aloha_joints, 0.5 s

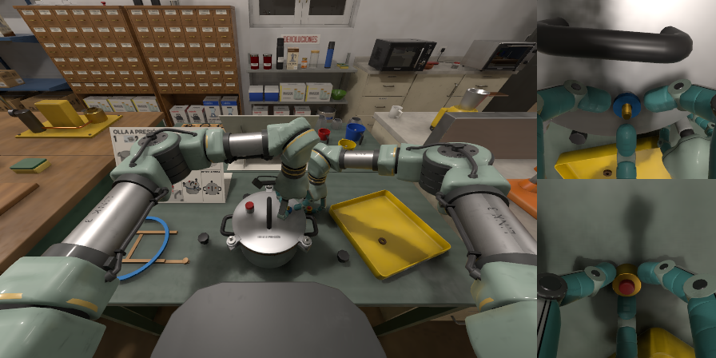R joints 90 28 -110 85 -112 83 -87, 549 -159 19, 0 0 -100, 50 -87 0, 23, tips 0 -19 147, 17 10 147, -17 10 147. L joints 90 5 -85 94 -129 116 84, 446 -61 142, 0 0 -100, 83 56 0, 31, tips 0 24 133, 20 -11 133, -20 -12 133. Torso joints 335. Base. Head 0 42. Camera 110 -1 576, 74 0 -68, 0 -100 0
[1.562, 0.080, -1.491, 1.634, -2.252, 2.027, 1.470, 0.22, 0.000, 0.024, 0.133, 0.020, -0.011, 0.133, -0.020, -0.012, 0.133, 1.578, 0.484, -1.922, 1.485, -1.950, 1.451, -1.518, 0.16, 0.000, -0.019, 0.147, 0.017, 0.010, 0.147, -0.017, 0.010, 0.147, 0.335, 0.000, 0.000, 0.000, 0.000, 0.738]

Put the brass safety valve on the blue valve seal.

[1.679, 0.179, -1.415, 1.717, -2.183, 2.145, 1.574, 0.25, 0.000, 0.026, 0.133, 0.022, -0.012, 0.133, -0.022, -0.013, 0.133, 1.587, 0.485, -1.922, 1.488, -1.947, 1.459, -1.520, 0.04, 0.000, -0.007, 0.140, 0.001, 0.001, 0.137, -0.001, 0.001, 0.138, 0.335, 0.000, 0.000, 0.000, -0.001, 0.739]
